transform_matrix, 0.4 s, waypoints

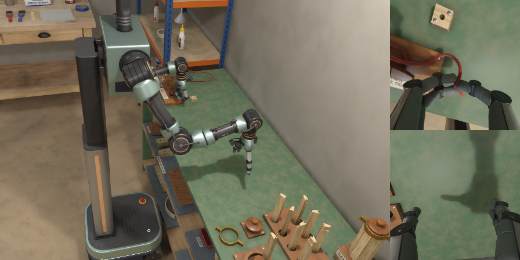R 530 -367 141, 0 0 -100, 0 100 0, 126, tips 0 -75 146, 12 74 147, -12 74 147. L 407 270 63, 8 0 -100, 36 -93 3, 0, tips 0 10 130, 12 -5 131, -12 -4 131. Base. Camera -105 -1415 1246, 27 73 -62, 96 -28 9
right matrix: -1.000 0.000 -0.002 0.530 0.000 1.000 0.002 -0.367 0.002 0.002 -1.000 0.141; gripper: 0.126; thumb: 0.000 -0.075 0.146; index: 0.012 0.074 0.147; middle: -0.012 0.074 0.147
left matrix: 0.929 0.362 0.075 0.407 0.363 -0.932 0.000 0.270 0.070 0.027 -0.997 0.063; gripper: 0.000; thumb: 0.000 0.010 0.130; index: 0.012 -0.005 0.131; middle: -0.012 -0.004 0.131
base: 0.000 0.000 0.000

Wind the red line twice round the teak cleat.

right matrix: -1.000 0.000 -0.001 0.529 0.000 1.000 0.000 -0.366 0.001 0.000 -1.000 0.141
left matrix: 0.901 -0.435 0.003 0.329 -0.435 -0.901 0.003 0.293 0.001 -0.004 -1.000 0.031; thumb: 0.000 0.001 0.124; index: 0.012 0.001 0.128; middle: -0.012 0.004 0.127
